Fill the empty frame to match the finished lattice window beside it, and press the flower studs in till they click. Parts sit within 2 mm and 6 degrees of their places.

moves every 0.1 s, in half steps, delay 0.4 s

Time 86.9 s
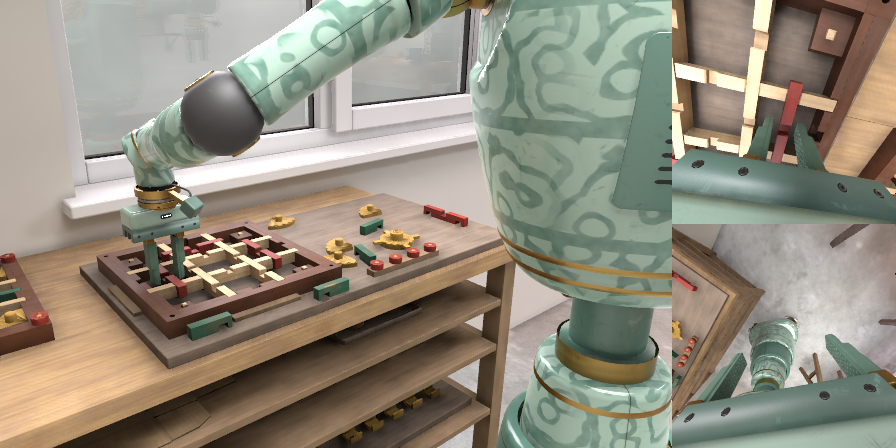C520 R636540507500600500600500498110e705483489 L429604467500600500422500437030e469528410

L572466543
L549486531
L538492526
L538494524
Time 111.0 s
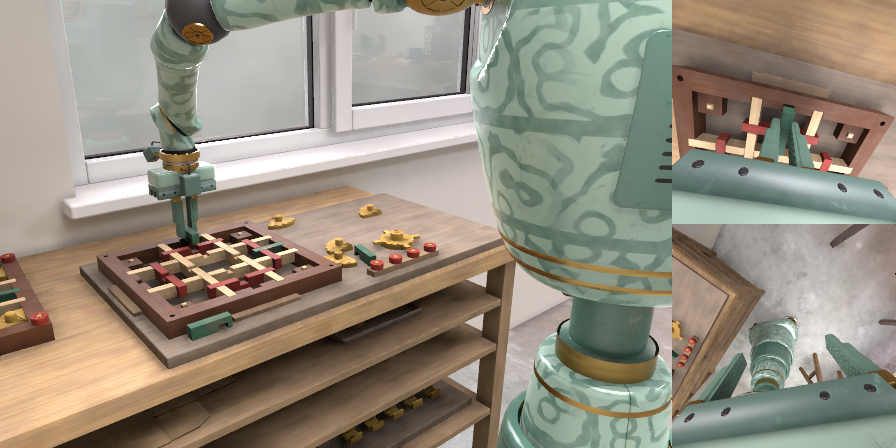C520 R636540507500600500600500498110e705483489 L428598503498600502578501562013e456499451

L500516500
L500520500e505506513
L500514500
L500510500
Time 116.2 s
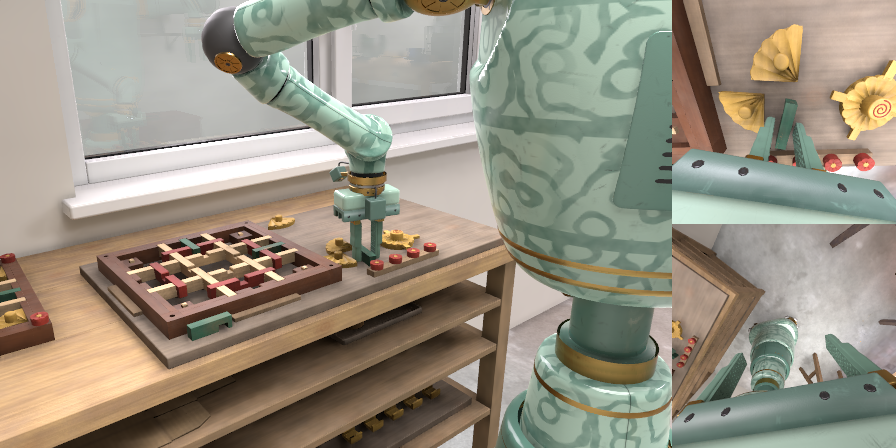C520 R636540507500600500600500498110e705483489 L513608497499600500592500540027e464510466

hold
L500498500
L500488500
L500474498
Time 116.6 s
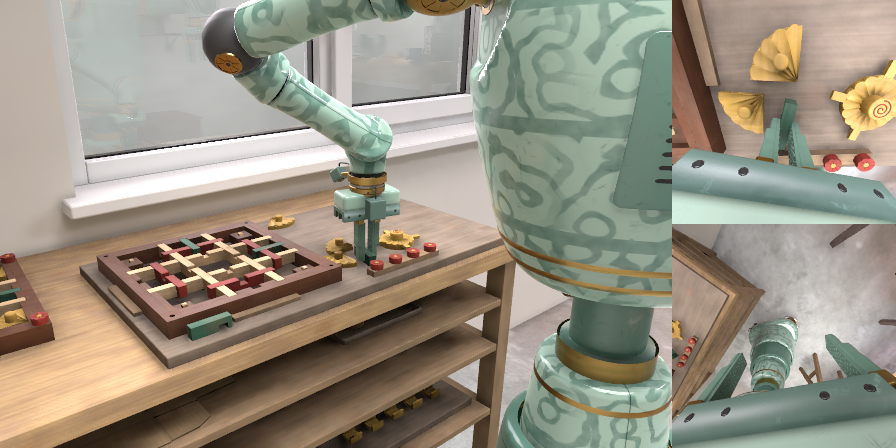C520 R636540507500600500600500498110e705483489 L513608497499600501592500540013e464510466

L496460496500498500500
L489450491
L466450475500494500500
L440458454498490500500
L420474438498488500500
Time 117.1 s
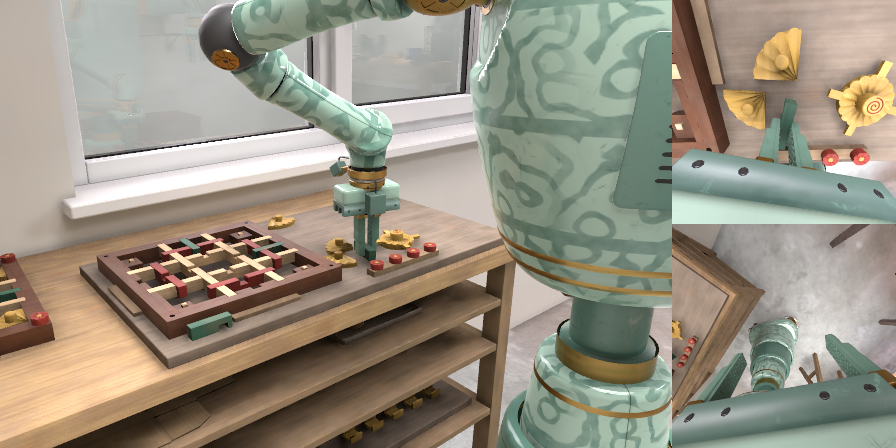C520 R636540507500600500600500498110e705483489 L513604497499600501592500540013e463508465

L407490427500486500500
L403498424500486500500
L403500424500486500500
L401500424500484500500
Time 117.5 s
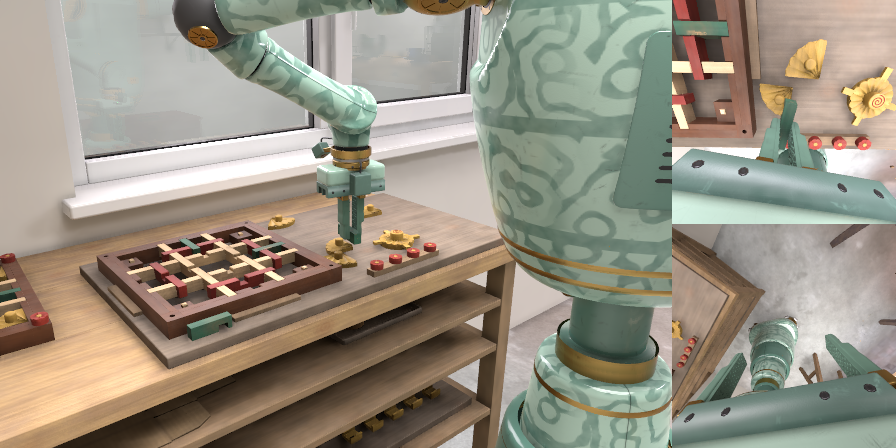C520 R636540507500600500600500498110e705483489 L503594490500600500589500545013e457500455

L403502426500484500500e503452424
L416510436500488502500
L435518449500490502500
L459522468
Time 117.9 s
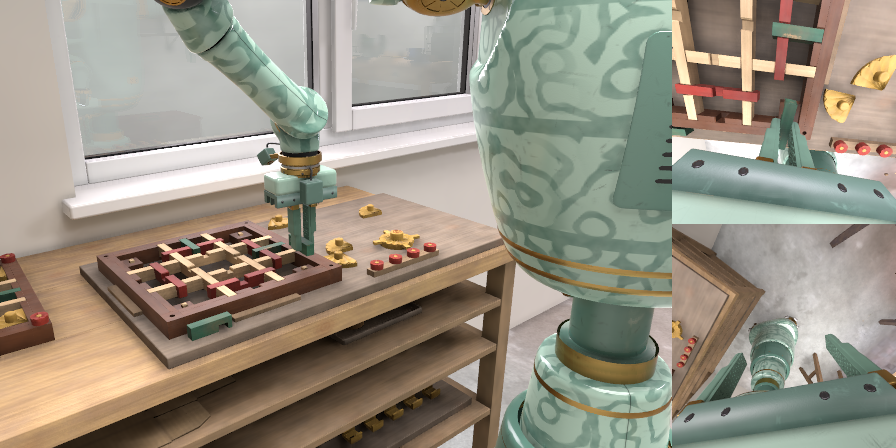C520 R636540507500600500600500498110e705483489 L482594473500600500584500555013e453488434

L483522486500496500500
L496512496
L500502500500500500500
L500500500
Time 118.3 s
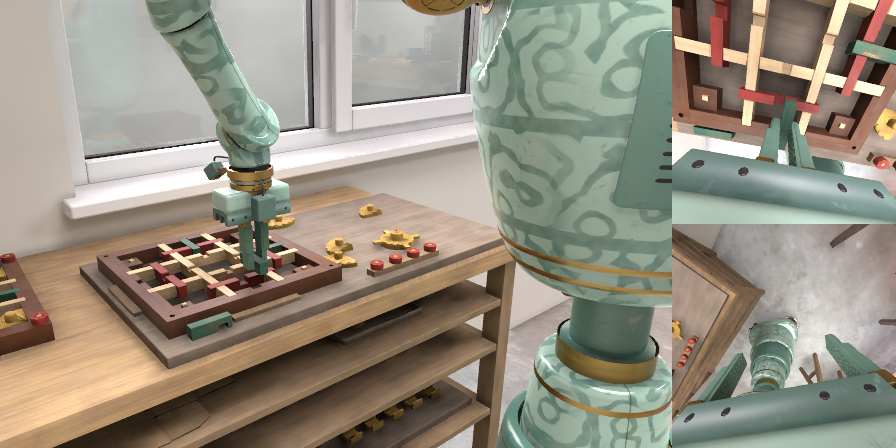C520 R636540507500600500600500498110e705483489 L465596460499600501579501562013e454480423

L500500500
hold
L498502502
L496506502498502500500
L498510502
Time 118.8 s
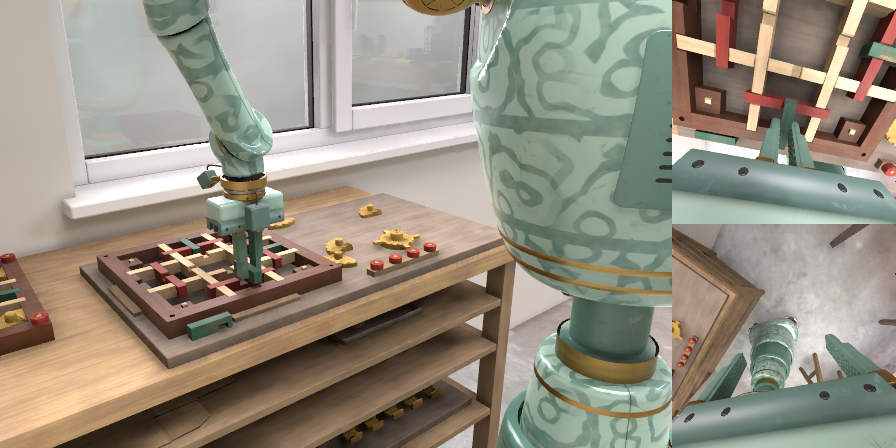C520 R636540507500600500600500498110e705483489 L464599459499600501578500562013e454481424

L500512500
L500512498
L500514498
L500516498
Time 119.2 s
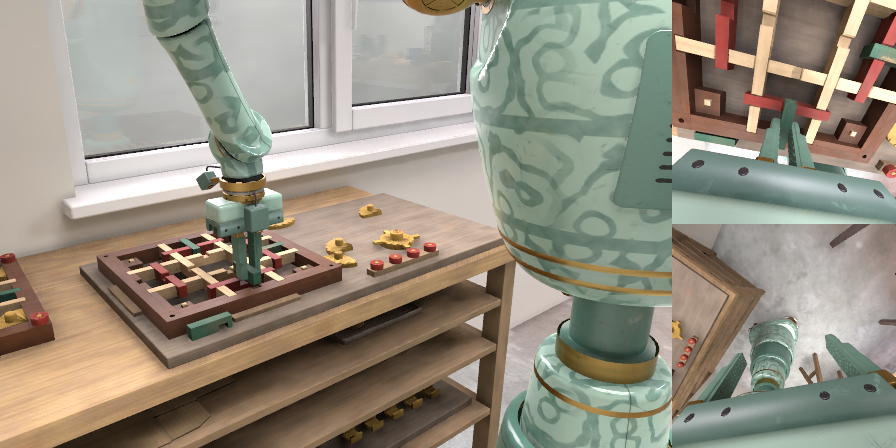C520 R636540507500600500600500498110e705483489 L463599459499600500578501562013e454482425

L500516500
L500512500
L500510500
hold
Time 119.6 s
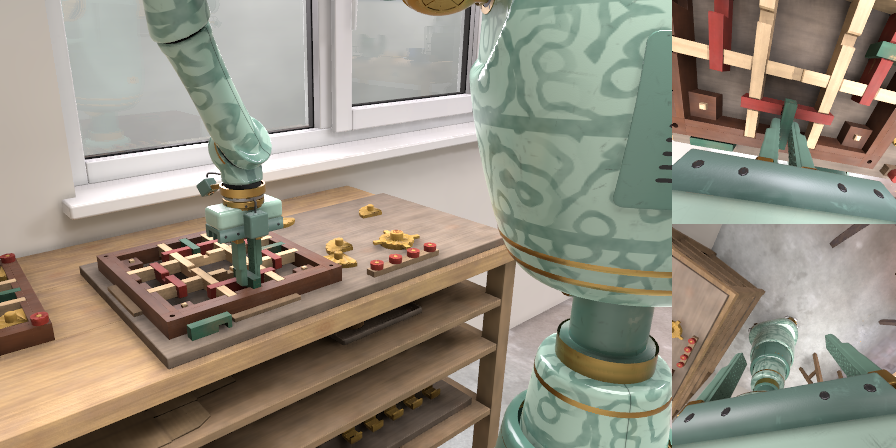C520 R636540507500600500600500498110e705483489 L463602460499600500579501562013e453484427

hold
hold
L500500500500500500513
hold
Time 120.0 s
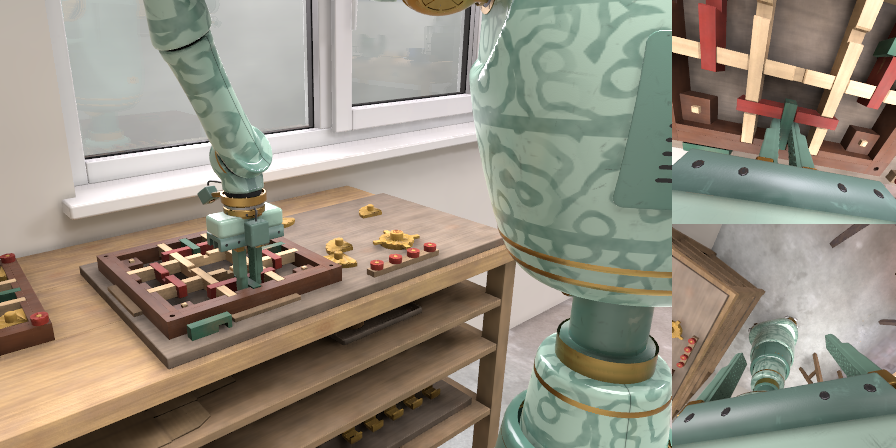C520 R636540507500600500600500498110e705483489 L463605460499600500579501562013e453486429

hold
hold
hold
L500492500
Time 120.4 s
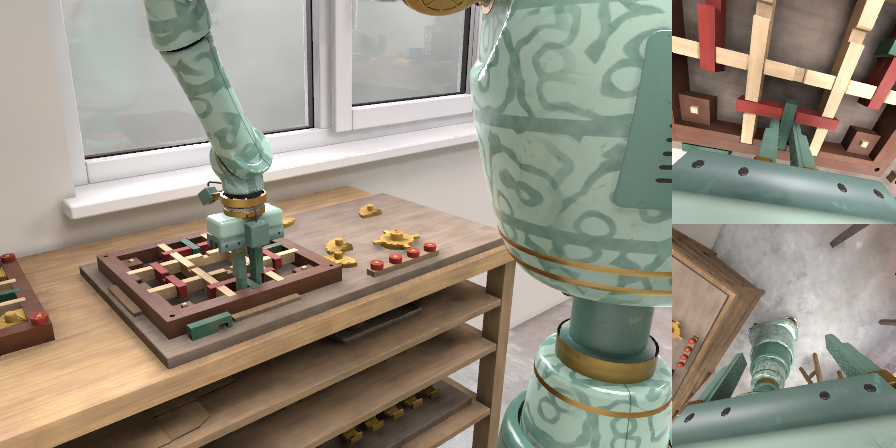C520 R636540507500600500600500498110e705483489 L463606460499600500579501562026e453486429

L500480498500500500540
L498468496500500500540
L497462490500500500540
L489464467500498500521e508470457
L468468433e512460443
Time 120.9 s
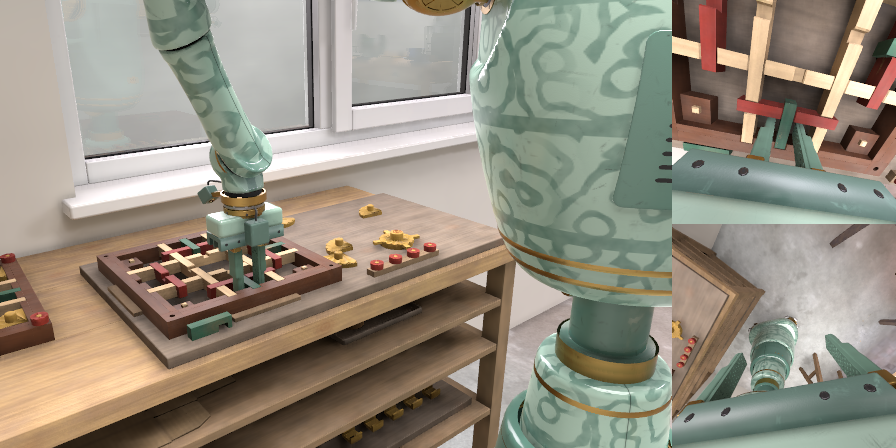C520 R636540507500600500600500498110e705483489 L463604460499600500579501562026e453485429

L454482393e514456443
L452492377e514460455
L455504381e511474473
L461510404e508488483
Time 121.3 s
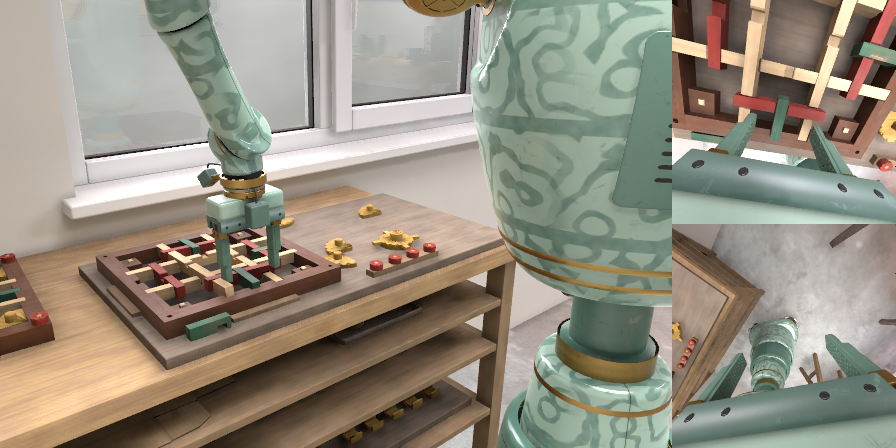C520 R637541508500600500600500498110e705483488 L464597459501600502579498561075e454480423

L474516435e500502498
L482520456e498510504
L487518467
hold
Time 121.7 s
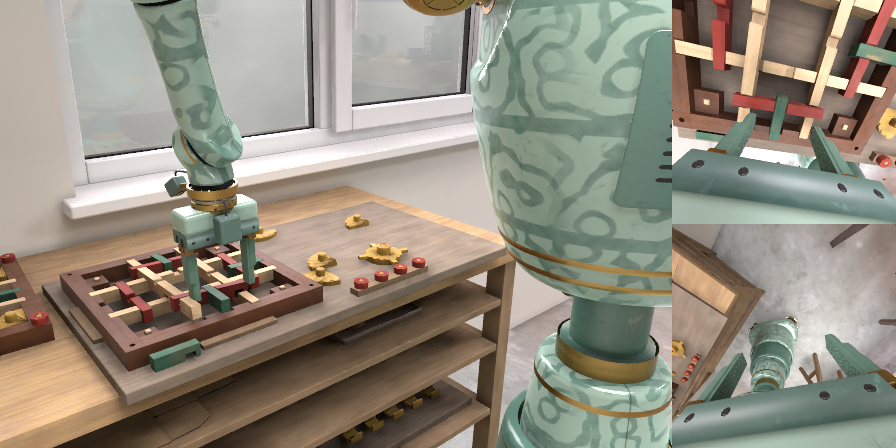C520 R636540507500600500600500498110e705483489 L456596439500600503580498561076e457473414

hold
hold
L492510479
L495506487
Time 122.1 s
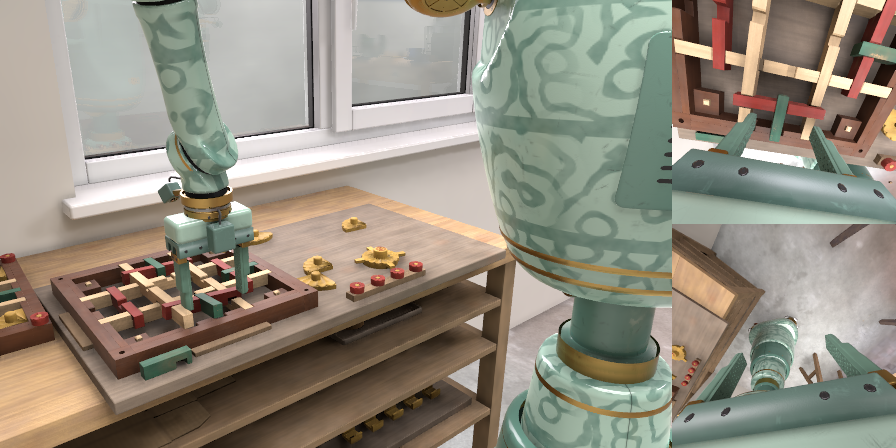C520 R637541508500600500600500498110e705483489 L455597436499600502580500560075e457474413

L499502494
L502498496
L502490496
L501482494
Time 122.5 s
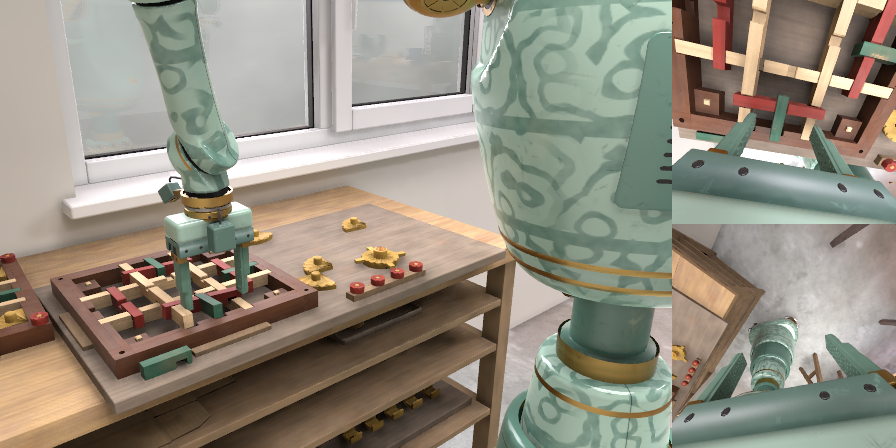C520 R636541507500600500600500498110e705483489 L455597436499600502580500561075e457474413

L497486492498498500500
L487492485500498500460
L468496473498498502460
L455498462498498502462e499490512
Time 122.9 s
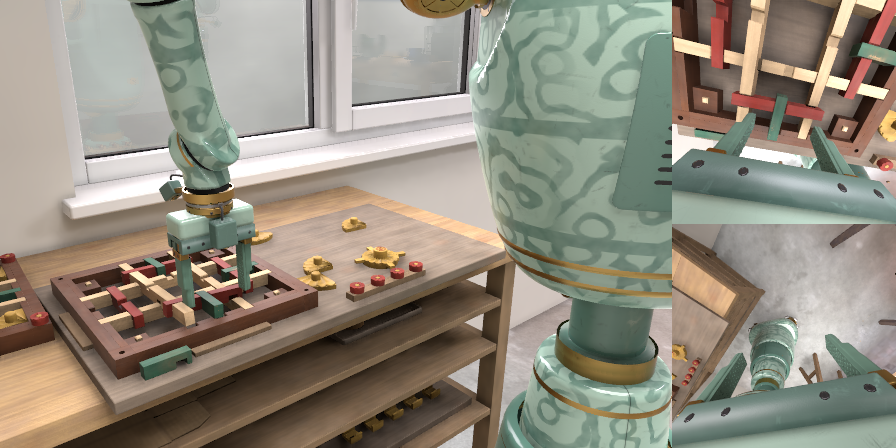C520 R636540507500600500600500498110e705483489 L456596437499600501579500562077e457473413

L455502466e497494514
L461500470e500498504
L476500482
L491500493500500500500
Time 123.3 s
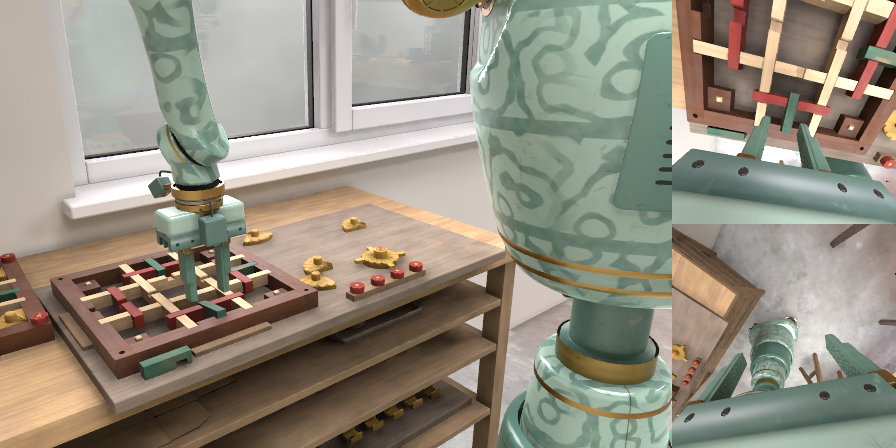C520 R636540507500600500600500498110e705483489 L452595433499600500578500562030e457470413

hold
hold
L503498508500500500508
L512498523
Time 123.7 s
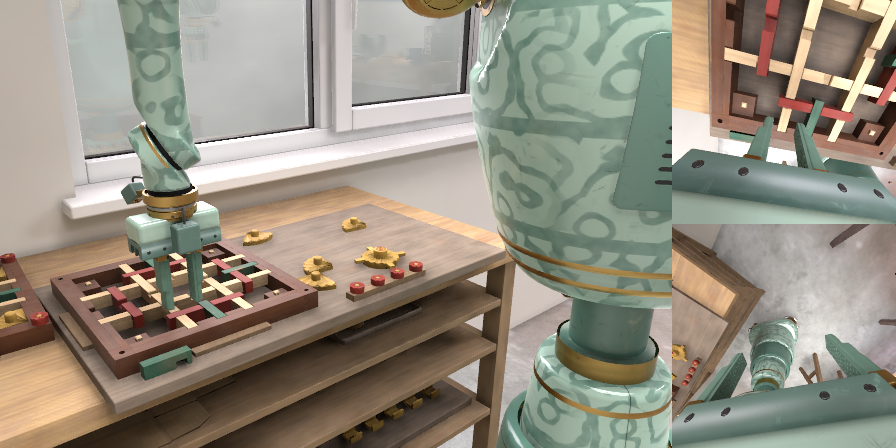C520 R636540507500600500600500498110e705483489 L445595428499600500578500562030e457470415

L527500551
L541500580
L549500601
L554498612
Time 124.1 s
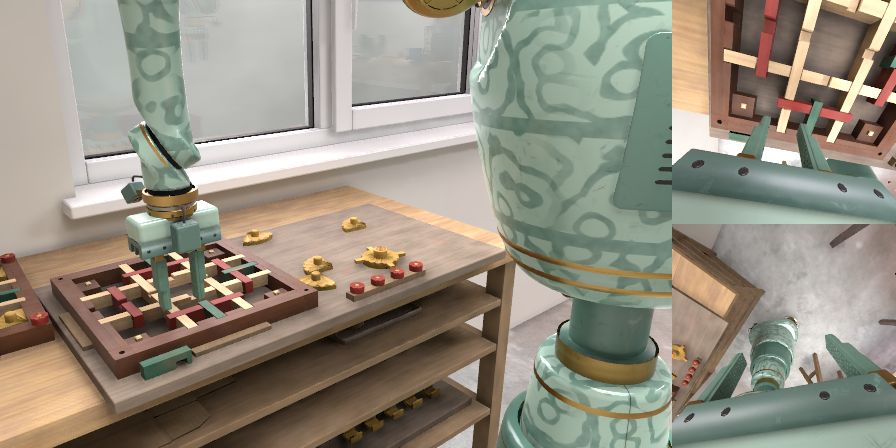C520 R636540507500600500600500498110e705483489 L445595429499600500578500562038e457470415

L557498614
L558500612
L551508599500500500500
L539518580
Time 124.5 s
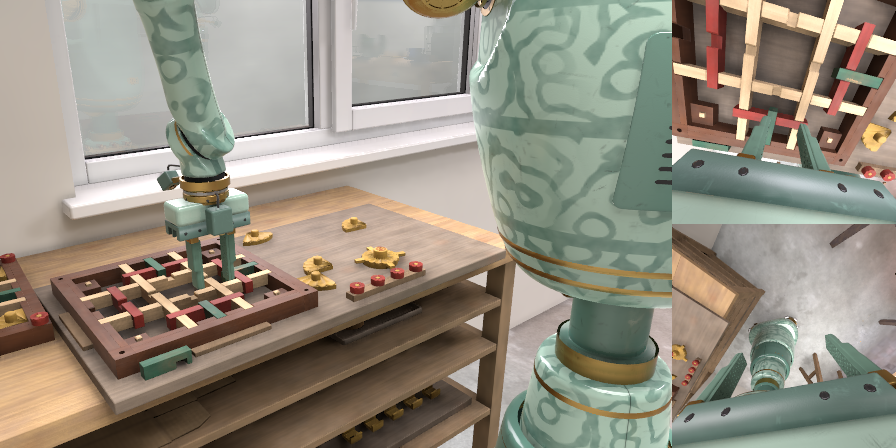C520 R636540507500600500600500498110e705483489 L454595448500600500578500562038e456472420

L523522550
L512520521
L504512504
hold
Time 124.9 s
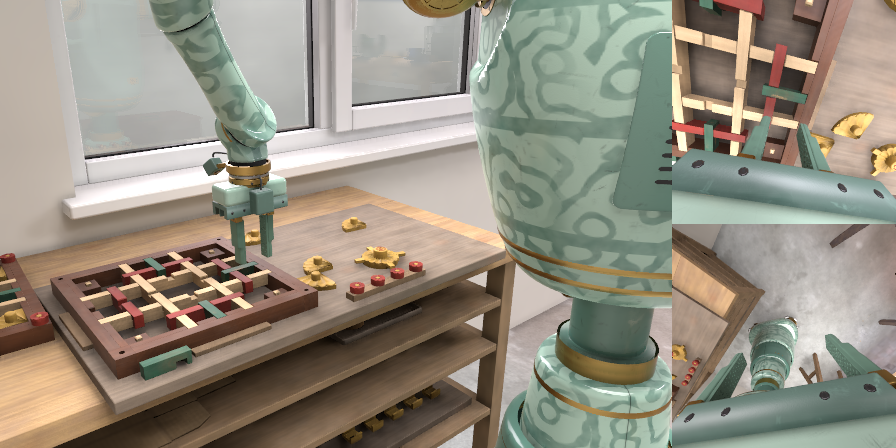C520 R636540507500600500600500498110e705483489 L466596471500600500578500562038e453481429

hold
hold
L500510500500500502500
L500520500
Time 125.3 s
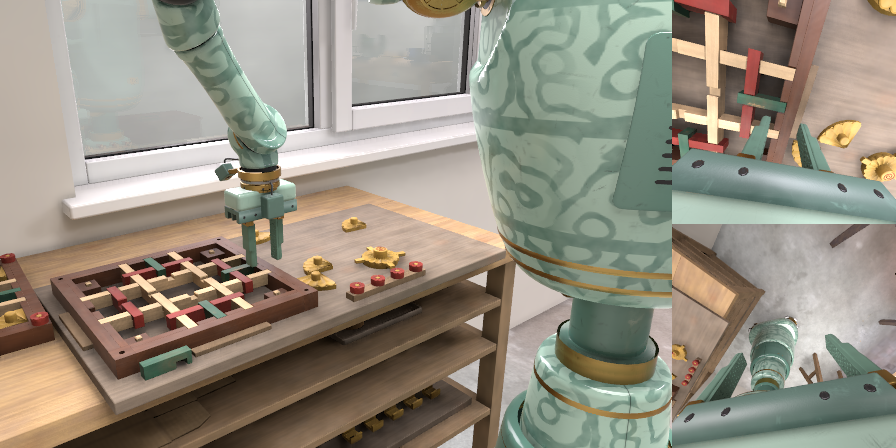C520 R636540507500600500600500498110e705483489 L468600476500600500578500563038e453487434

L498524500
L498522500
L500514500
L500506498
hold
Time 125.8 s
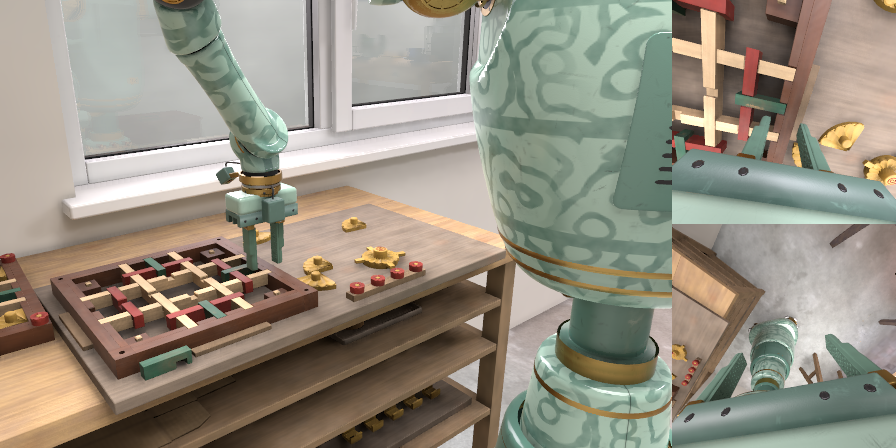C520 R636540507500600500600500498110e705483489 L468602476499600500578501563038e453488436

hold
hold
L500500500500502500462
hold
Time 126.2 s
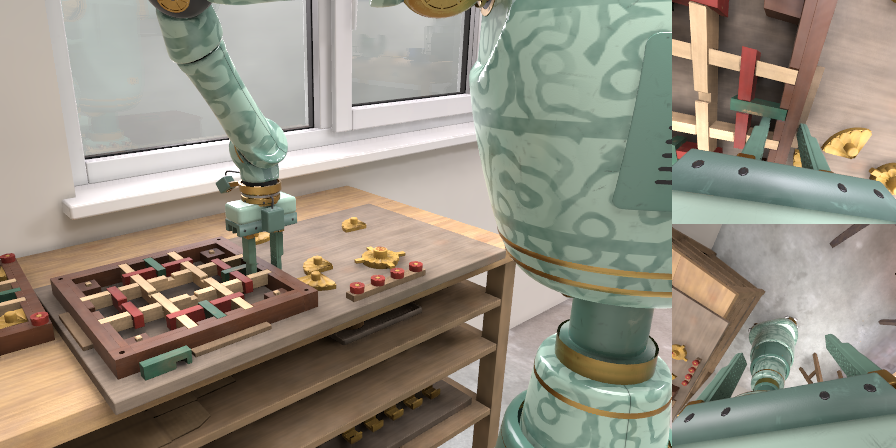C520 R636540507500600500600500498110e705483489 L468605476499600500578501563038e453491437

hold
hold
L498498500
L500498502
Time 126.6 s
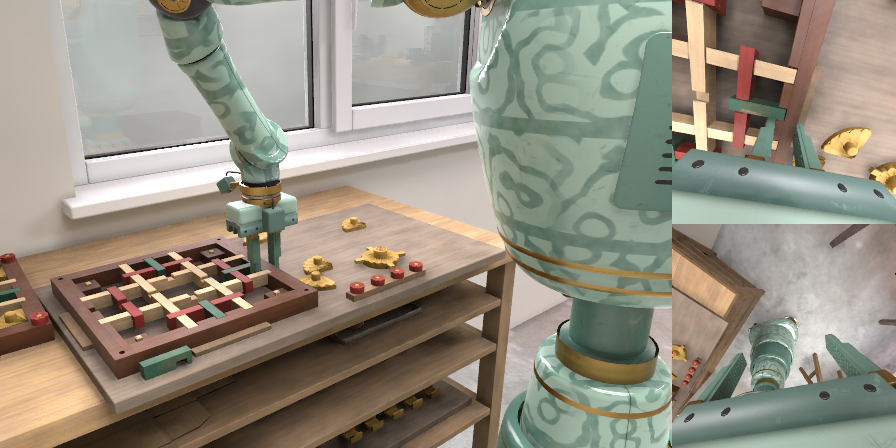C520 R636540507500600500600500498110e705483489 L468605476499600500578500562025e453491438

L503498510
L510498525
L516498540
L523500558
L531500577
L534500584
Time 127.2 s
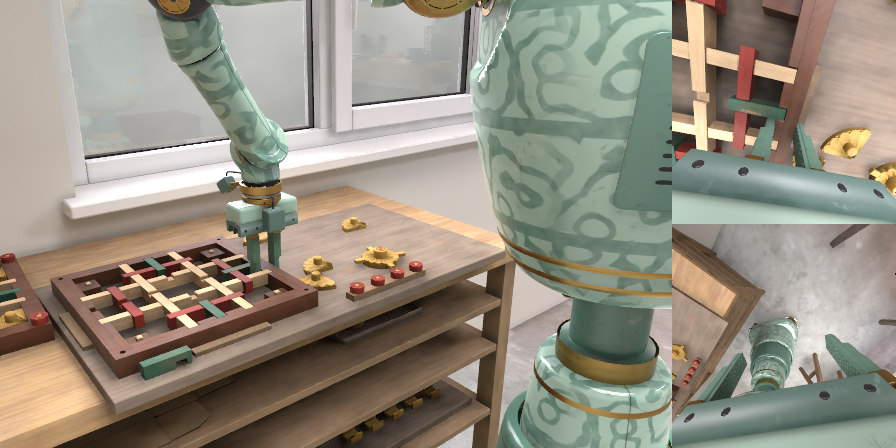C520 R636540507500600500600500498110e705483489 L468605476499600500578501563026e453491438

L533500577
L531500575e510524539
L530500569e512520543
L528500565e511518535
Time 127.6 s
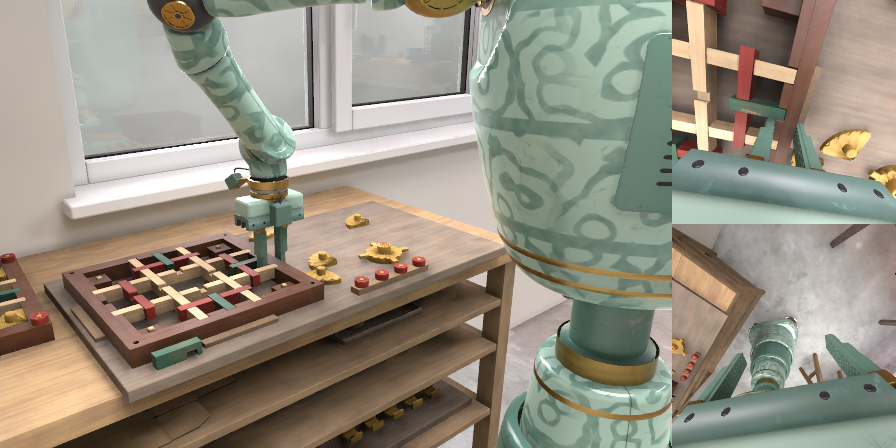C520 R635540506500600500600500498110e705483489 L471605484498600498578502563026e454495441

L523500552
L516500538
hold
L512500525
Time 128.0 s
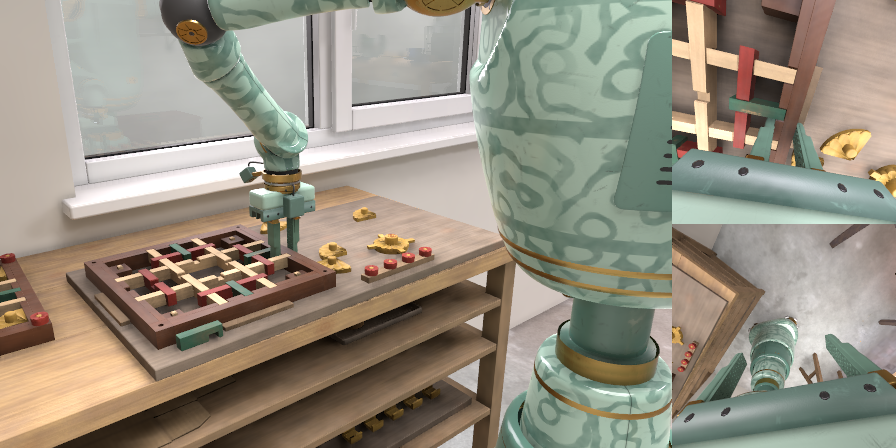C520 R636540506500600500600500498110e705483489 L475605495499600498578502563026e456499449

hold
hold
hold
L508500519
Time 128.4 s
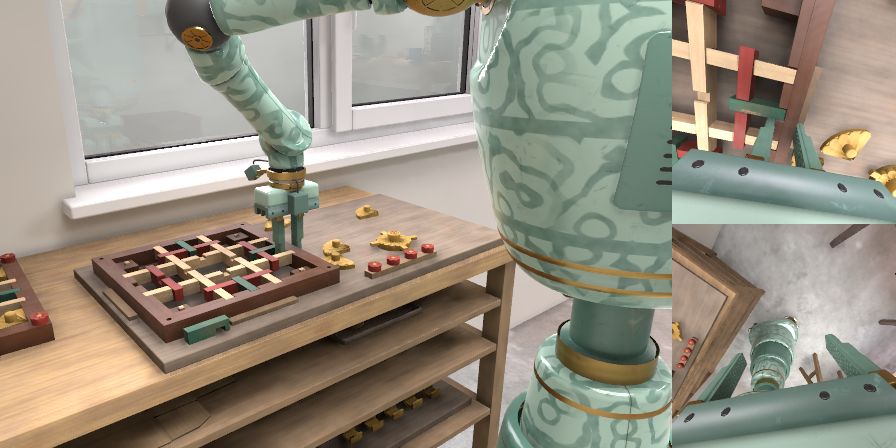C520 R636540506500600500600500498110e705483489 L476605498499600498578502563026e456501451

L505500511
L503500506
L502500502504502500512
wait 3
L498496498
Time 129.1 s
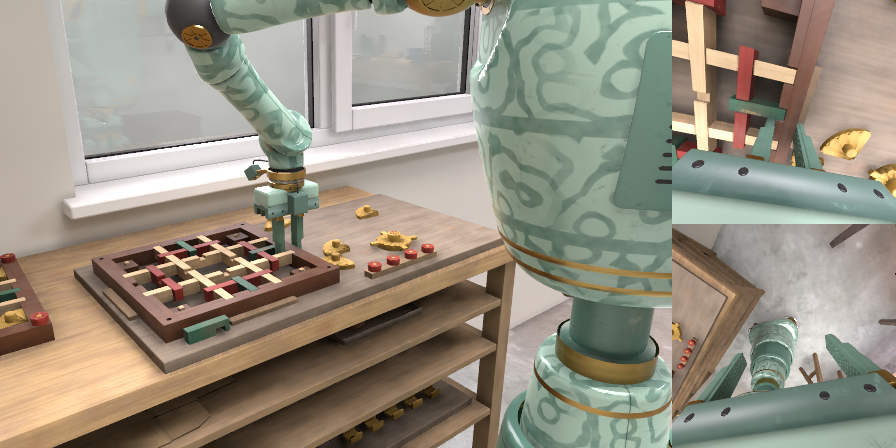C520 R636540507500600500600500498110e705483489 L476605498499600499578502563026e456500451

L498486498
L500472498
L497460490
L491454473
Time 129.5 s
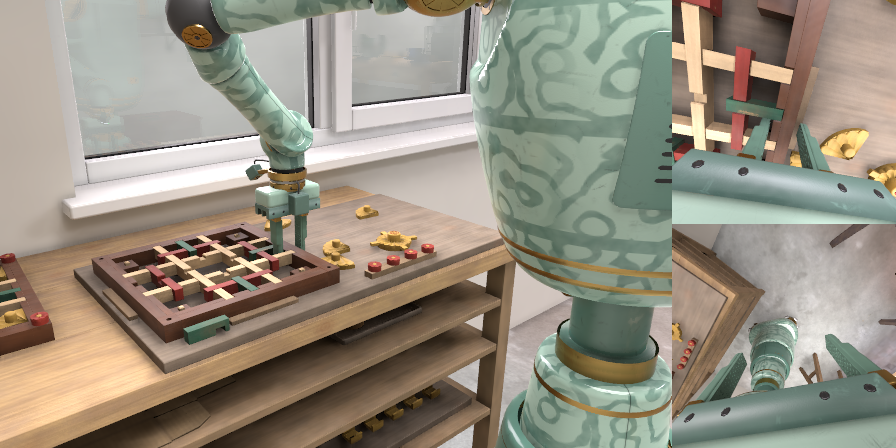C520 R636540507500600500600500498110e705483489 L477606498499600500578501562038e456500451

L478460438
L467474404
L461488384
L458496375498498498540
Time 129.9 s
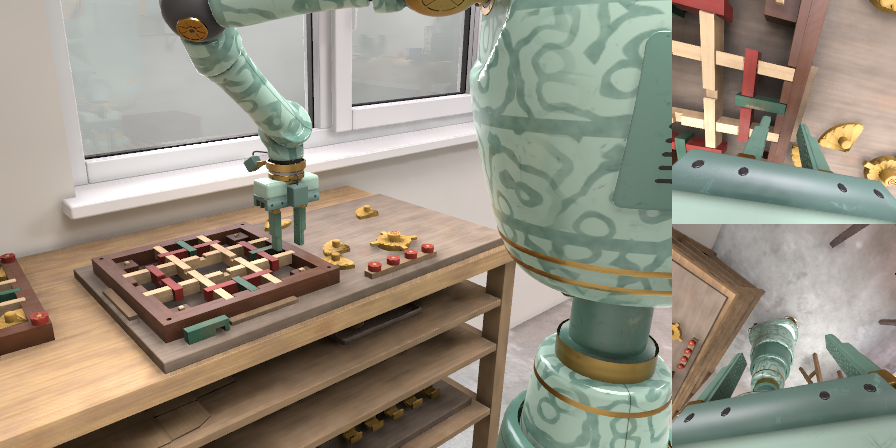C520 R636540507500600500600500498110e705483489 L476600497498600501578501562038e455497447

L456500373e507444432
L456500373e512452439
L456500373500498500500e513450447
L456502373e514458459
